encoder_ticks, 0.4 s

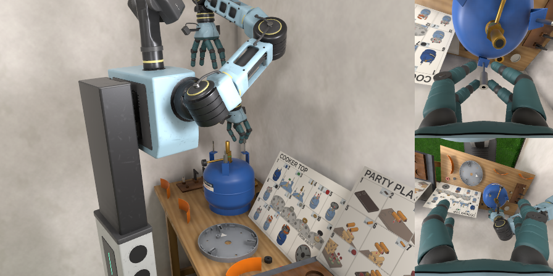R joints 118 2 -63 89 -59 115 -169, 282 48 1338, 0 0 -100, 0 100 0, 112, tips 19 -66 131, 19 66 131, -19 66 131, -19 -66 131. L joints 67 40 -73 108 63 -91 -26, 484 127 1005, 21 -1 -98, 0 100 -1, 22, tips 19 19 131, 19 -19 131, -19 -14 129, -19 14 129. Torso joints 787. Base. Camera -416 -951 1466, 53 79 -31, 82 -57 -5
3395,2074,1332,3063,1378,3358,125,112,19,-66,131,19,66,131,-19,66,131,-19,-66,131,2809,2500,1216,3282,2764,1008,1755,22,19,19,131,19,-19,131,-19,-14,129,-19,14,129,787,0,0,2048

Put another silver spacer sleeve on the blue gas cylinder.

3395,2074,1332,3063,1378,3358,125,112,19,-66,131,19,66,131,-19,66,131,-19,-66,131,2783,2499,1198,3271,2735,1039,1754,23,19,19,132,19,-20,131,-19,-6,126,-19,6,126,787,0,0,2048
